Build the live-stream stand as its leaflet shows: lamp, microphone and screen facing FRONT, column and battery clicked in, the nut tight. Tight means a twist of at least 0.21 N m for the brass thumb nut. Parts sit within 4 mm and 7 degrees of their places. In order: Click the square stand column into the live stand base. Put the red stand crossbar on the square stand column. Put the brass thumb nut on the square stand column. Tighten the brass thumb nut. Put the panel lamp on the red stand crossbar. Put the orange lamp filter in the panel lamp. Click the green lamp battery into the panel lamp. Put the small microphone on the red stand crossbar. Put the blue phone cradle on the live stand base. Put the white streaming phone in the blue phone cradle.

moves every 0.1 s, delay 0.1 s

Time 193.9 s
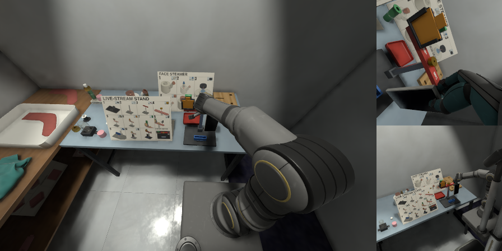C551 R526613363539592500508497600004t513529605i521545606m505546605e535539268 E502552

R468542505
R482536503501500500500
R491527502
R497516500
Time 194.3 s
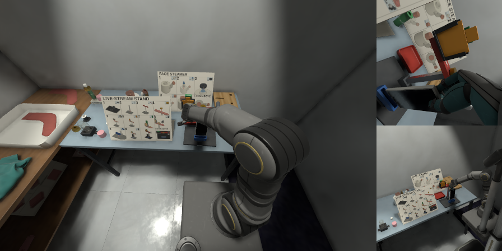C551 R516626365540592500509497600004t513529605i521545606m505546605e530541279 E502552

R500508500
hold
hold
hold
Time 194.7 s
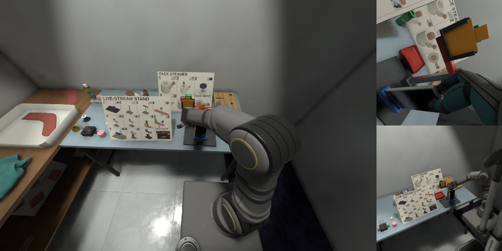C551 R515629365540592500509496600004t513529605i521545606m505546605e529542281 E502552

hold
hold
R502501502499503500500
R502503502498505500500
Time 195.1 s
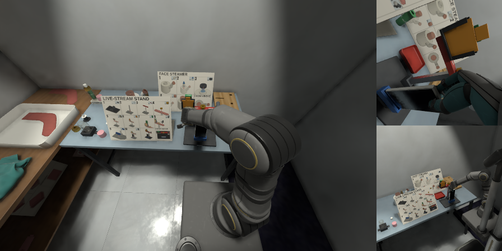C551 R516629365540592500509496600004t513529605i521545606m505546605e529542281 E502552

R502505502
R501505502
R501505501
R501505501
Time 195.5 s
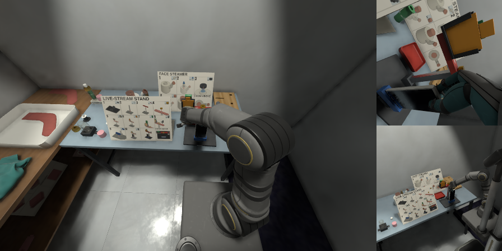C551 R516630365540592497513498599004t513529605i521545606m505546605e528543283 E502552

R501504500
hold
hold
hold
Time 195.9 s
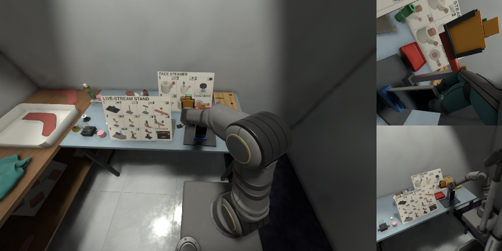C551 R516632365540592497513498599004t513529605i521545606m505546605e527543284 E502552

R501504500
R500508500
R500510500t501511497m500497499
R500510500t501510497i497493497
R501508500
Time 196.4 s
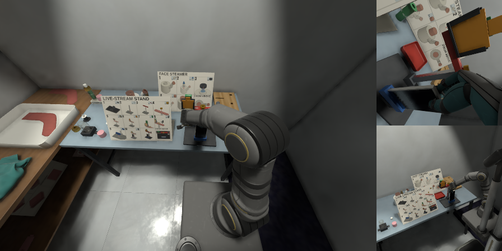C551 R516634365540592497513498599004t513529605i521545606m505546605e527543285 E502552

R501506500500500499500t502510497
hold
Ri499493498
hold
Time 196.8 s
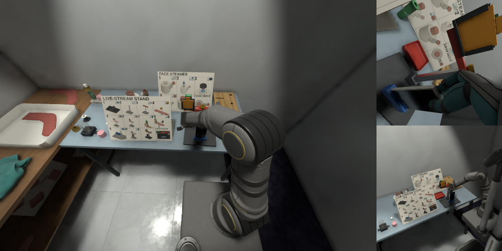C551 R516636365540592497513498599004t513529605i520545605m505546605e526544286 E502552

hold
R501501499t501505499i499497499m500499500
R501500499t499500500i499500500m500499500
R501500498t500499500i499501500m500501500
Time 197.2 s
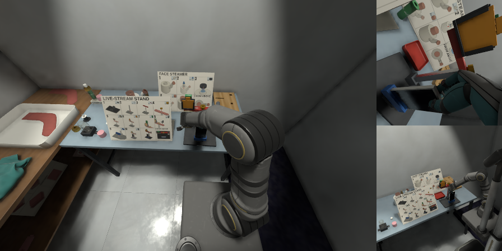C551 R516636365541591497513497599005t513528605i520545606m505547606e526544286 E502552

Rt500499500i500502500m500502500
Rt500498500i500503500m500503500
R501498500t500497500i500503500m500503500
R501491500t500493499i500510499m500508499
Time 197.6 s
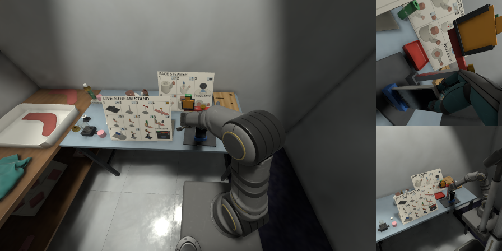C551 R516636365541591497513498599010t512526605i520548606m505549606e526544286 E502552

R501482500t500493499i500511499m500509499
R500471500t500496500
R499465498t500498500i500504500
R494463487
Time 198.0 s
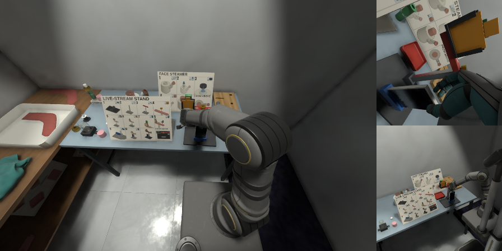C551 R516630364541591497513497599026t512520605i520558605m505558605e527543284 E502552

R488466472
R483473455
R481481443
R485488438
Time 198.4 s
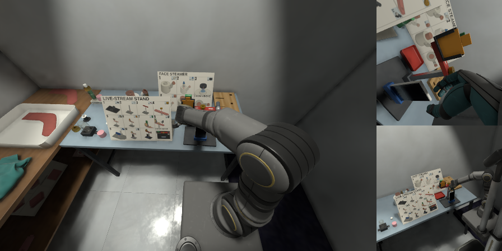C551 R512620356540591497513497599026t512520605i520559605m505558605e530540274 E502552

R490493439
R496496449
R499498462499501500500
R500500477
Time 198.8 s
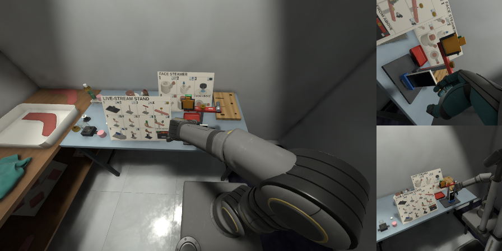C551 R508618339540591498512497599026t512520605i520559605m505558605e535539261 E502552

hold
R501500497
hold
hold
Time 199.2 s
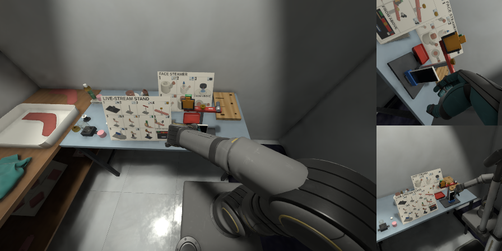C551 R508618333540591497513498599026t512520605i520559605m505558605e537539258 E502552

hold
hold
hold
R501500501
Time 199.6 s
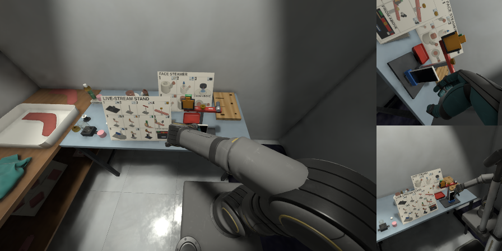C551 R508618333540591497513498599026t512520605i520559605m505558605e537539258 E502552

hold
hold
hold
hold
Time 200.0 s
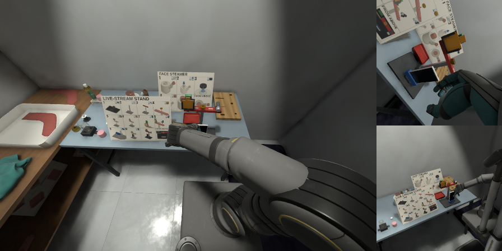C551 R508618333540591497513498599026t512520605i520559605m505558605e537539258 E502552

done
